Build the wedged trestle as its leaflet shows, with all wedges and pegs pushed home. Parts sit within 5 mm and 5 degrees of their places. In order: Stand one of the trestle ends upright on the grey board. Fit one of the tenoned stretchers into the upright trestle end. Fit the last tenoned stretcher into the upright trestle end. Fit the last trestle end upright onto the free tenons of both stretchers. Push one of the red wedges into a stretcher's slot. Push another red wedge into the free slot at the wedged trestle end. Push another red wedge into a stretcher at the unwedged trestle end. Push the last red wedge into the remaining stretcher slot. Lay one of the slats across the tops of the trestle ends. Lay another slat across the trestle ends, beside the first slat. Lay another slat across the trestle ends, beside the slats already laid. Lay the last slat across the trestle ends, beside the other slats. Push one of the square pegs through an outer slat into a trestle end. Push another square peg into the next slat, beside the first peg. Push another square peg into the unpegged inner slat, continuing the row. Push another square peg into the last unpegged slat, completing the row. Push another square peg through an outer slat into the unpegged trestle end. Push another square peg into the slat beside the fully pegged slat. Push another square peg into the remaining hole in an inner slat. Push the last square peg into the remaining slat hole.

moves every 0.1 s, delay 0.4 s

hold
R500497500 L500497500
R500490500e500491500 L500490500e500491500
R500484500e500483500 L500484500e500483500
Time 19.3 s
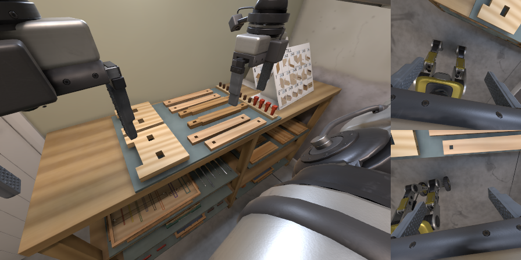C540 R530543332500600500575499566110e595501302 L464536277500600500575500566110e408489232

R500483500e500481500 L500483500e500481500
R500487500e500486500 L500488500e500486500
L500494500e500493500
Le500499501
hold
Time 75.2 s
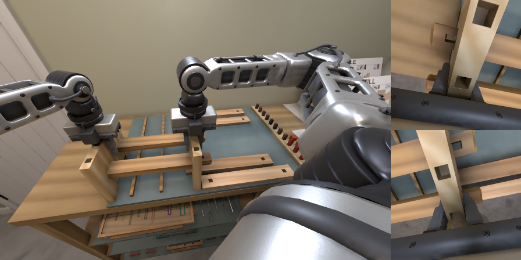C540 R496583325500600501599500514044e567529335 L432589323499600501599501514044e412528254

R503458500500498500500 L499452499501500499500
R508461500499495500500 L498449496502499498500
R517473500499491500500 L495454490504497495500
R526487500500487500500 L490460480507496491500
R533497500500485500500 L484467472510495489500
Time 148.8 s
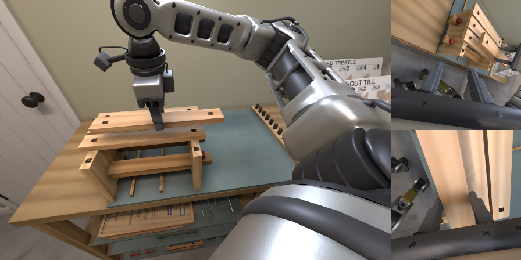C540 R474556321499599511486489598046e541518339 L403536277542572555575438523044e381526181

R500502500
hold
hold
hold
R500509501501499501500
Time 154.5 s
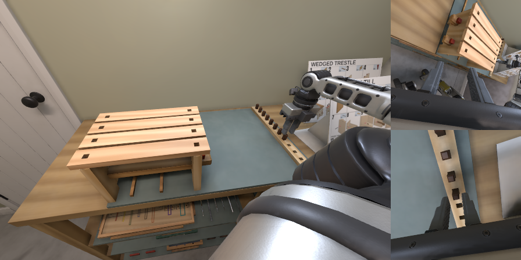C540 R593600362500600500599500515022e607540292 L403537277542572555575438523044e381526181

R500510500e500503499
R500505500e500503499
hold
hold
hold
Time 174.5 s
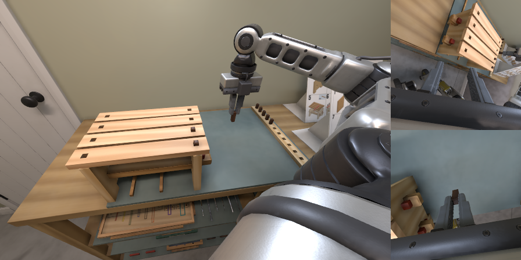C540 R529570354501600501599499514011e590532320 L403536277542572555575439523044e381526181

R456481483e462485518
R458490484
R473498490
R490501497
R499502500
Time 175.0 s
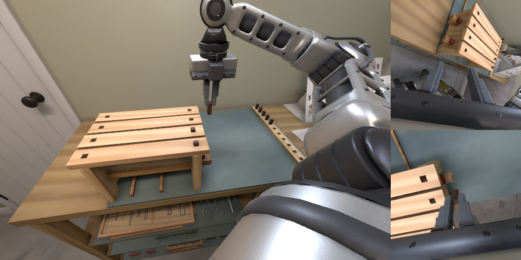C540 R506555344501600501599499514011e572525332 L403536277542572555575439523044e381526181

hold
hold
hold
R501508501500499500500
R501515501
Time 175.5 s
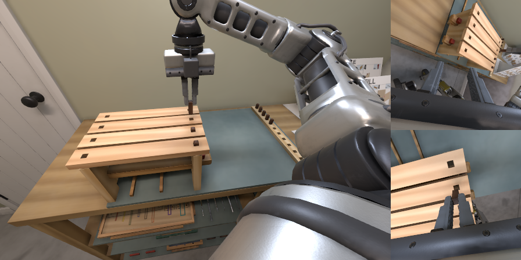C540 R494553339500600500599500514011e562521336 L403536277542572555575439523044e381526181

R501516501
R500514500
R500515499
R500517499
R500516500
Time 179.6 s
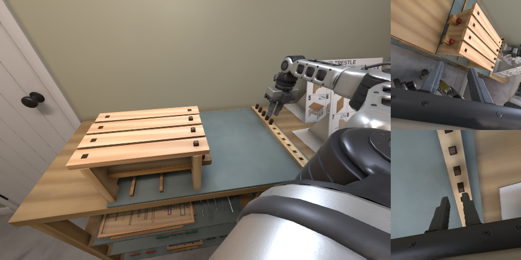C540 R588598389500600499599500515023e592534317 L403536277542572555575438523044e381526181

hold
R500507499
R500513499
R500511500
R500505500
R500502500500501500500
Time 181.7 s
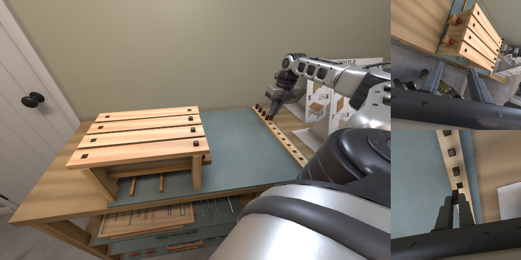C540 R585592388500600500599500514011e593534316 L403536277542572555575438523044e381526181

R451486483
R451488482
R452489482
R452490481
R452488481
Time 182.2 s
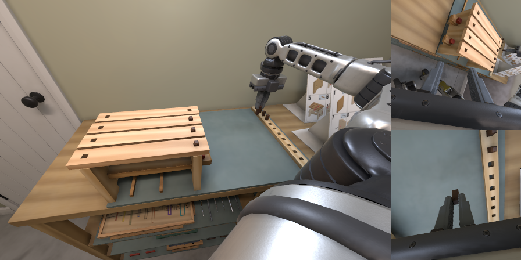C540 R558578378501600500599499515011e594533315 L403536277542572555575438523044e381526181

R453486482
R454482483e480493517 Le501500500
R456478483
R458473483
R459472483
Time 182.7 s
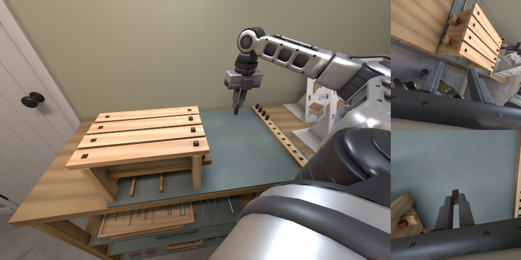C540 R535573369500600500599499515011e589532321 L403536277542572555575438523044e381526181

R459471484
R459473485
R457482485e466485513
R457491485
R472498491
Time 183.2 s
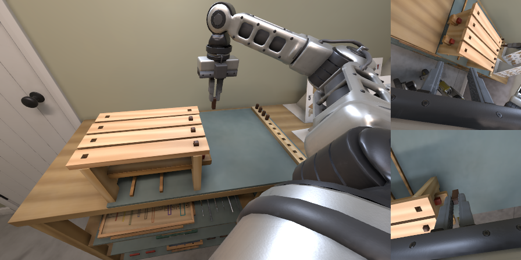C540 R509558358500600500599500515011e572526332 L403536277542572555575439523044e381526181

R490502497
R499502500
hold
hold
R500504500
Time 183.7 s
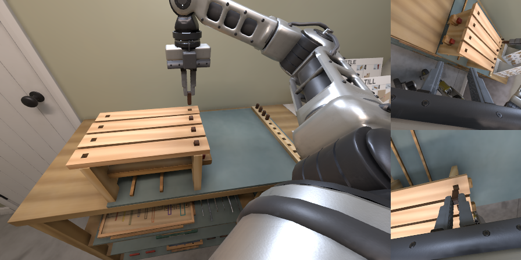C540 R492552353500600500599500515011e559521337 L403536277542572555575438523044e381526181

R501508501501501499500
R501510501
R500510500
R500511500
R500512500
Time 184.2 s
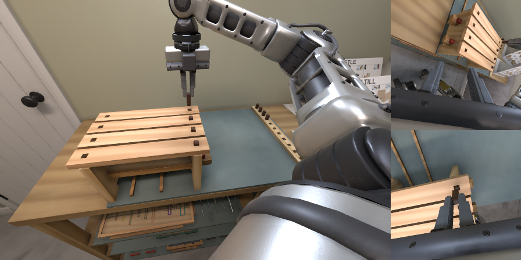C540 R492554353500600500599500515011e559521337 L403536277542572555575438523044e381526181

R500515500
R500517500
R500517500
R500514500
R500508500
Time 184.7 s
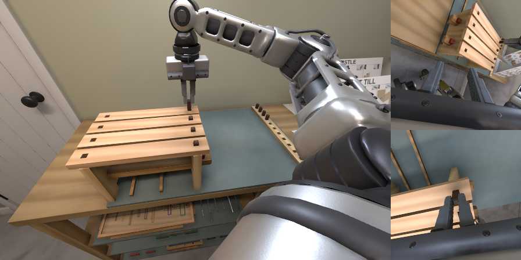C540 R492561353501600501599499514011e560524337 L403536277542572555575438523044e381526181

R500503500
hold
hold
R500503500500500500512
hold
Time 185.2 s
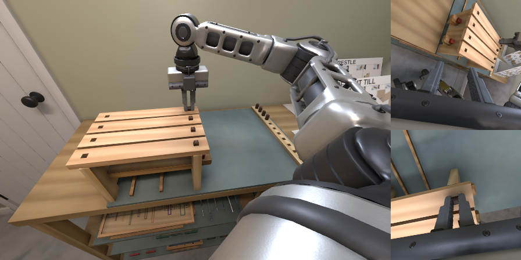C540 R492566353500600501599499514011e561526337 L403536277542572555575438523044e381526181

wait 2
R499496500
R499484500
R509478505502500500500
R527485513505500500500
R541498520507500501500
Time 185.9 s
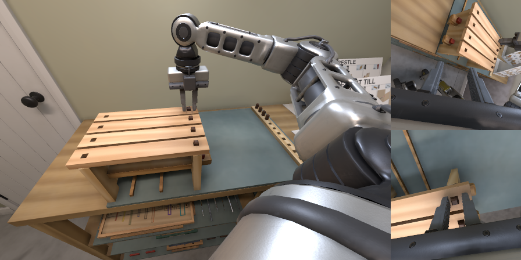C540 R492566353500600501599499514023e561526337 L403536277542572555575438523044e381526181

R545510523508500501500
R544518523508500501500
R544520522508500501500
R545519522508500501500
R545518522508500501500
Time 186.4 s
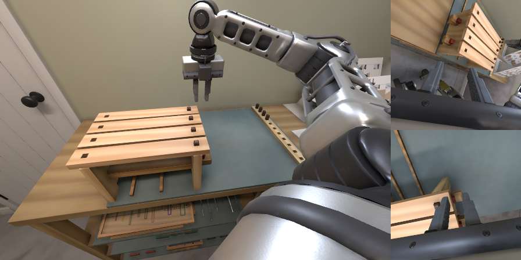C540 R507561360499599511599499514023e573527332 L403536277542572555575438523044e381526181

R544517523508500501500
R545515523508500501500
R546514522508500501500
R546514522507500501500e519506475 Le500499500
R546514522507500501500e515507477
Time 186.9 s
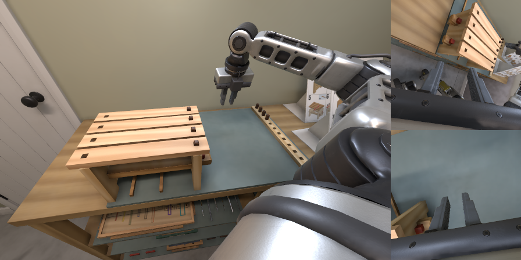C540 R532572373497597525599499514023e591532318 L403536277542572555575438523044e381526181

R545514522507500501500
R545515522506500501500
R545517522506500501500
R545518521506500501500
R544520520506500501500
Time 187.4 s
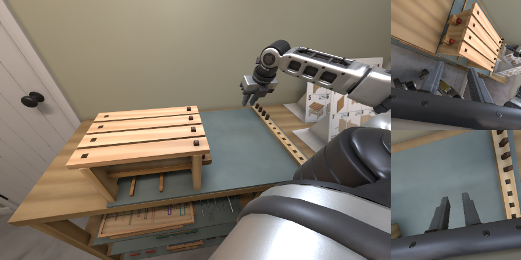C540 R557579385495592538599500514023e601535305 L403536277542572555575438523044e381525181

R540525519505500500500e500505499
R535532517504500500500
R524529512503500500500
R511516505
R501505501
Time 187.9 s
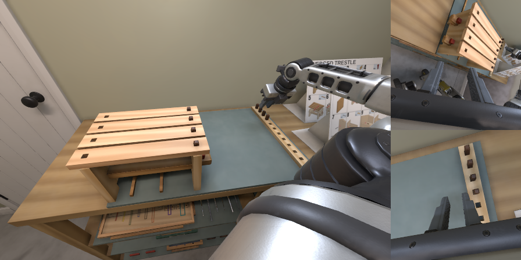C540 R581590396493588547599500514023e603536301 L403536277542572555575438523044e381526181

hold
hold
R499500500
hold
hold
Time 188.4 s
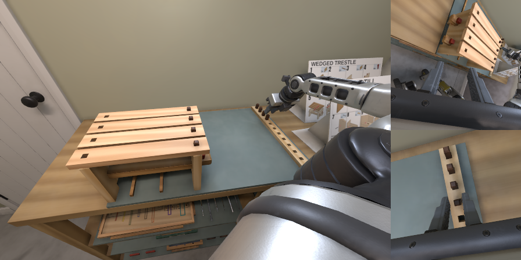C540 R587599399493587549599500514023e603536303 L403536277542572555575438523044e381525181

R500506500501500501500
R500511500
R501510499
R500505500
R500502500
hold
R500500500500500500477
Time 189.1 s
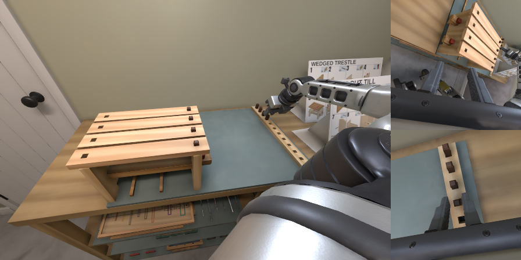C540 R587602399493586550599500514023e602536303 L403536277542572555575438523044e381525181

hold
hold
hold
R500498500
R500486500
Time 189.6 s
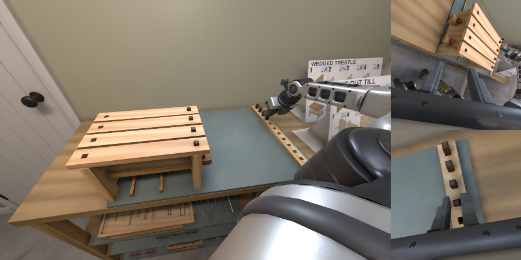C540 R587602399493586550599500514011e602536303 L403536277542572555575438523044e381525181

R498472498
R487463492
R475461486
R466465481e505502489
R461471477e503504493
R457476476 Le499504503
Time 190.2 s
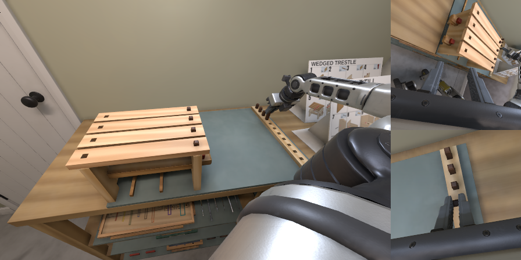C540 R586596399492586550599500514011e603536302 L403536277542572555575438523044e381525181

R455479475
R455481475
R455483474
R454484474
R454485474e490501518
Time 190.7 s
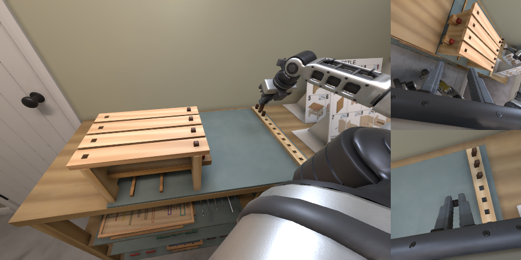C540 R566578387493586550599500514011e605537297 L403537277542572555575438523044e381527182

R454485474
R454484473
R455484473499499500500
R455483474
R455482474
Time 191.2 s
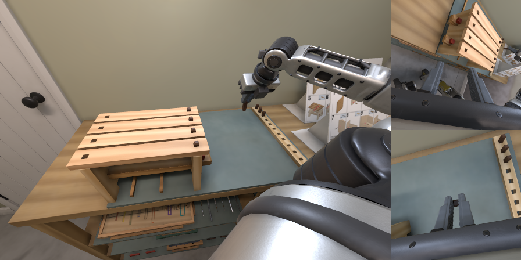C540 R541568373493586551599500514011e601535305 L403536277542572555575438523044e381527182

R455482474
R456482473
R456482473
R455483472e449480528
R455485472
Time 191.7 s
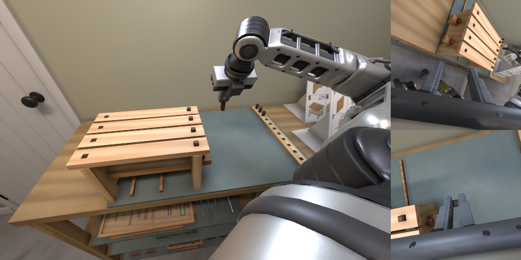C540 R516559358493586550599500515011e587530322 L403536277542572555575439523044e381527182

R455489471e447478518
R455492470e447470510
R455494470500500500500e448463502
R455495469e450459494
R455496469e449463489
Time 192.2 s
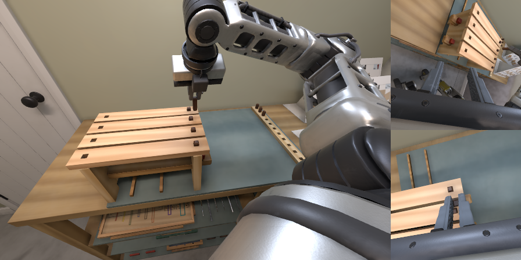C540 R494550344492586550599500515011e566523335 L403536277542572555575439523044e381527182

R455496469e449465483
R455497469e449474482
R455498469500500501500e448485481
R454500469e448493480
R454503470e449498478
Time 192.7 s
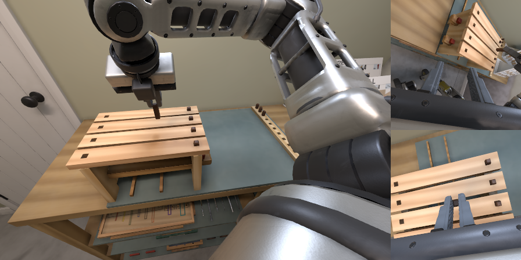C540 R470547328493586550599500514011e537504335 L403536277542572555575439523044e381527182

R455510473e452502477
R459516477
R474513487
R490507496
hold
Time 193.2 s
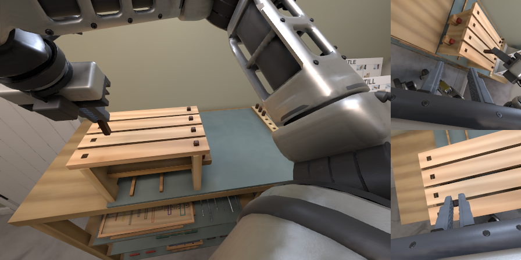C540 R442547309493586550599500514011e503496321 L403536277542572555575439523044e381527182

hold
hold
hold
R501507501
R502514502500500501500
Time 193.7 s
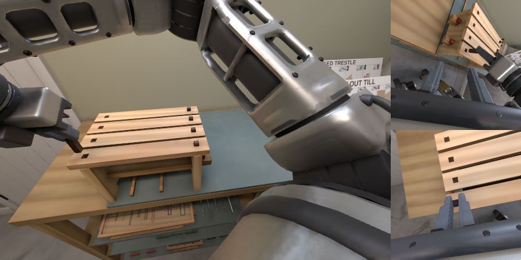C540 R433552304492586550599501514011e497498318 L403536277542572555575439523044e381527182

R501516501
R500514500500500501500
R500515499
R501517500
R501517500
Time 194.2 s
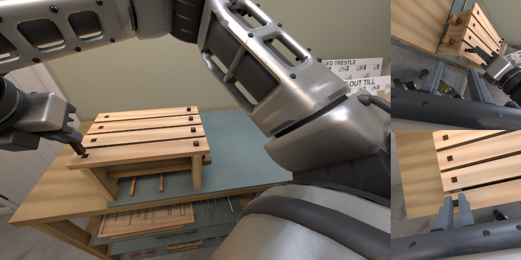C540 R434556305491586550599501514011e497500319 L403536277542572555575438523044e381527182

R500515500
R500509500
hold
hold
R500503500499500499512
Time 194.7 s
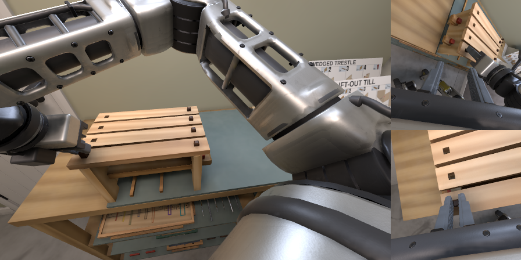C540 R434563305491586550599502514011e495503320 L403536277542572555575438523044e381527182

hold
hold
R501503500500500500500
R501501500
R501490500
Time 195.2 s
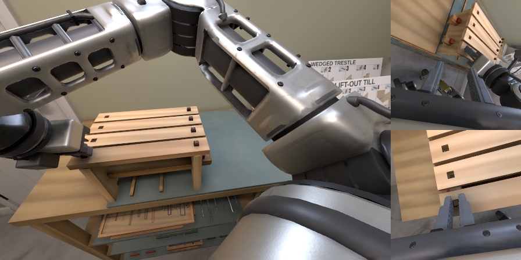C540 R433565305491586550599502514021e495504320 L403536277542572555575438523044e381527182

R504478502e508487499
R517472512e522484507
R532475522e537487516
R541486529e546494522
R545496531e549500522
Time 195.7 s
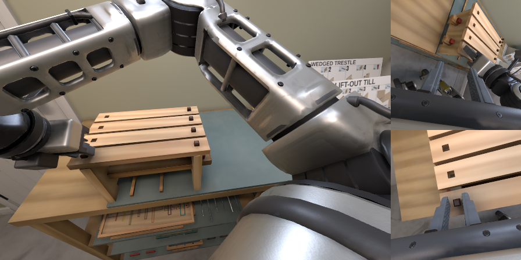C540 R434564304491586550599502514023e495504320 L403536277542572555575438523044e381527182

R546502531500500499500
R546504531
R546505531
R546505531
R546506531e557515503
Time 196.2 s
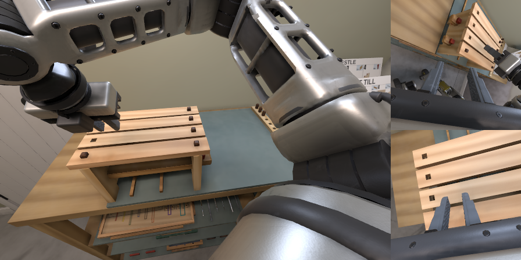C540 R450554316491586550599502515023e515499329 L403536277542572555575438523044e381527182

R545507531
R545507531
R546507531
R546508531
R546508531500500499500
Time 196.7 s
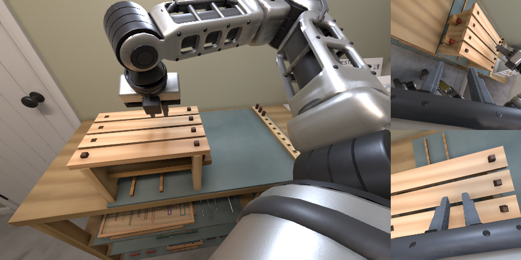C540 R476557333491586550599502515023e546506335 L403536277543572555575438523044e381527182

R545508531
R545509531
R545510531
R545511531
R545513530
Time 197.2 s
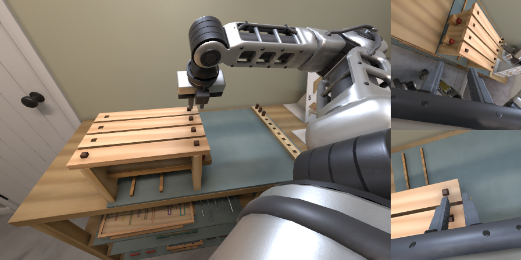C540 R501561350491586550599501515023e577522329 L403536277543572555575438523044e381527182

R544514530e519521475
R544514530501500499500e515520478
R544514530e511517481
R544515530
R544516530
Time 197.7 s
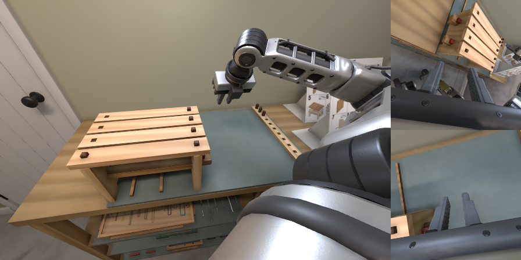C540 R528567369492586550599501515023e597538311 L403536277542572555575438523044e381527182

R544517530
R543517530e502503496
R543519529e500504499
R542520529
R542521529
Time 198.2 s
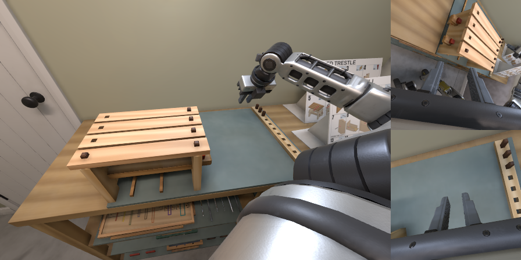C540 R550575384492586550599500515023e601544304 L403537277542572555575438523044e381527182

R540524528501500499500
R535532525
R528535520
R517524512
R505510505
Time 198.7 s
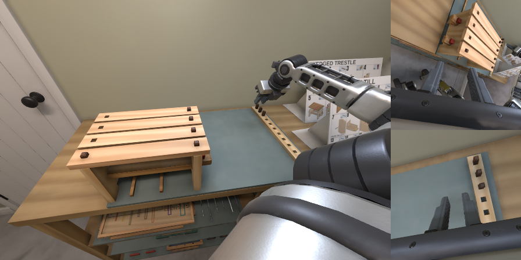C540 R573586400492586550599500515023e601544304 L403536277542572555575438523044e381527182

hold
hold
hold
hold
R499506499
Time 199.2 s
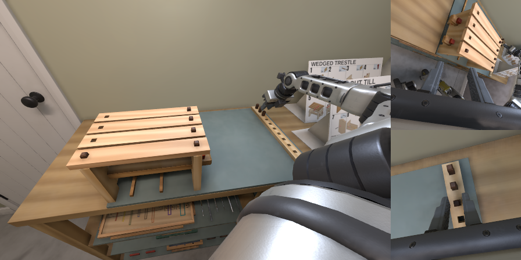C540 R586599408493586551599499515023e598541310 L403536277542572555575438523044e381527182

R500511499499501500500
R500510499
R500505500
hold
hold
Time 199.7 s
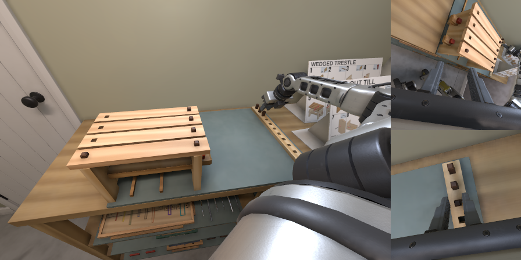C540 R585601408493586550599499514023e597540310 L403536277542572555575438523044e381527182

R500500500500500500477
hold
hold
hold
R500498500
R500486500
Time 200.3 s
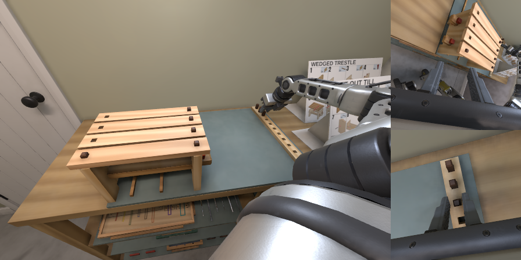C540 R585603408493586550599499514011e597540310 L403536277542572555575438523044e381527182

R498472499
R487463493
R475461486
R466465481500500500500
R461471478
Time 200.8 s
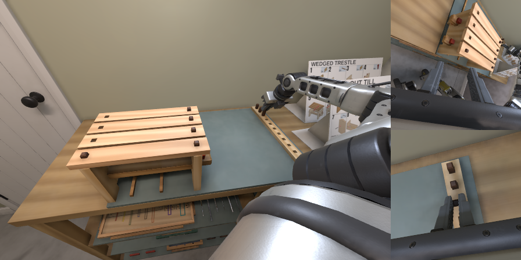C540 R585597408493586550599499514011e598540309 L403536277542572555575438523044e381527182

R457477476e501503498
R456480475
R455481475
R454483474499499501500
R455484474
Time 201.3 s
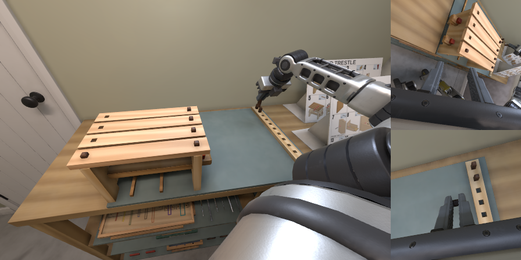C540 R567579398494586551599499514011e601542305 L403536277542572555575438523044e381527182

R455484474
R455484474
R455484474
R455483474
R456483474
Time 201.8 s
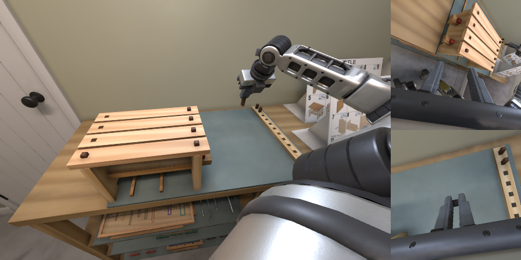C540 R543569383493586550599500514011e599539309 L403536277542572555575438523044e381527182

R456483473
R456481473
R456481473e468473523
R457482473
R457483473500500499500
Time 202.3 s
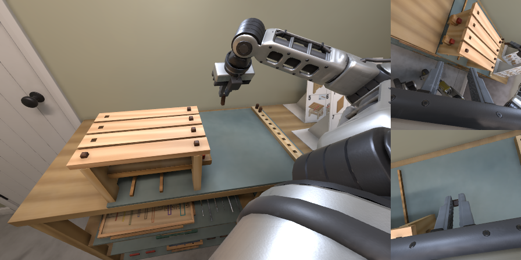C540 R518560369493586550599500514011e589531320 L403536277542572555575439523044e381527182

R455486473
R454489473
R454492472e453474510
R454494472
R454495472500500501500
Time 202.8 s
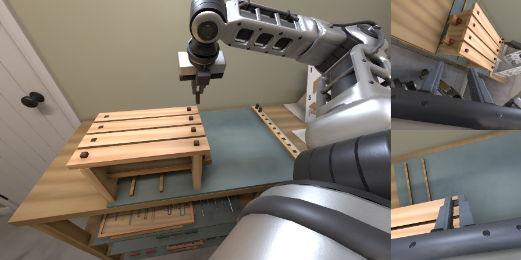C540 R497551355494586550599499514011e574519330 L403536277542572555575439523044e381527182

R453496472
R453496473e447484495
R453497472e448485490
R454498472
R453500472
